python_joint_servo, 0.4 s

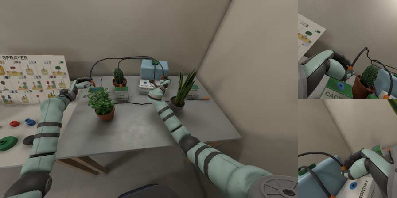R joints 46 13 -8 78 -41 -75 168, 717 -299 129, 98 -12 -16, -9 -98 18, 9, tips 12 29 104, 20 50 106, 5 51 105. L joints 48 17 5 73 84 -40 31, 726 144 149, 34 -93 -16, -93 -31 -18, 9, tips 14 -31 103, 19 -53 105, 4 -52 105. Torso joints 163. Base. Head -16 34. Camera 200 -25 516, 65 -23 -73, -27 -96 7
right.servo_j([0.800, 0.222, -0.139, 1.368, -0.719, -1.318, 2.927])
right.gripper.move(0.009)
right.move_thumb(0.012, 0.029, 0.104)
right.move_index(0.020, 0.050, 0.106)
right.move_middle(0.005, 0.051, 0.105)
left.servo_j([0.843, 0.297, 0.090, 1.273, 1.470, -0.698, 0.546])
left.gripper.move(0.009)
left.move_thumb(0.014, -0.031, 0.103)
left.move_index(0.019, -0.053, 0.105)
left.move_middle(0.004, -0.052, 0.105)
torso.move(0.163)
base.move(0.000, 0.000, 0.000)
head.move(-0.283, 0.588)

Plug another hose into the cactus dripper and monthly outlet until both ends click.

right.servo_j([0.793, 0.209, -0.131, 1.344, -0.731, -1.301, 2.972])
right.gripper.move(0.000)
right.move_thumb(0.014, 0.045, 0.098)
right.move_index(0.018, 0.041, 0.102)
right.move_middle(0.005, 0.042, 0.102)
left.servo_j([0.840, 0.299, 0.094, 1.244, 1.533, -0.711, 0.405])
left.gripper.move(0.000)
left.move_thumb(0.016, -0.047, 0.096)
left.move_index(0.018, -0.043, 0.102)
left.move_middle(0.004, -0.042, 0.101)
